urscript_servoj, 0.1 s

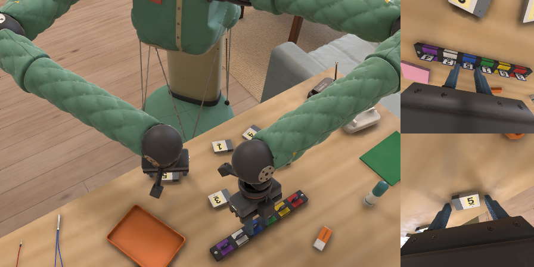R joints 96 4 -98 84 -71 91 -123, 697 224 814, -24 -10 -97, 38 -93 0, 78. L joints 119 63 -124 106 84 -79 94, 772 483 842, 16 21 -97, -79 61 0, 34. Torso joints 478. Camera 1123 455 1620, -57 -19 -80, -33 94 1
servoj([1.6782, 0.0651, -1.7126, 1.4687, -1.2415, 1.5855, -2.1524]) # right
rq_move(74) # right
servoj([2.0718, 1.0981, -2.1640, 1.8489, 1.4706, -1.3852, 1.6366]) # left
rq_move(176) # left
set_torso([0.478])

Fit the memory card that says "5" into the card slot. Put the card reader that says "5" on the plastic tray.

servoj([1.6784, 0.0632, -1.7122, 1.4663, -1.2402, 1.5873, -2.1528]) # right
rq_move(167) # right
servoj([2.0711, 1.0988, -2.1633, 1.8473, 1.4721, -1.3855, 1.6342]) # left
rq_move(255) # left
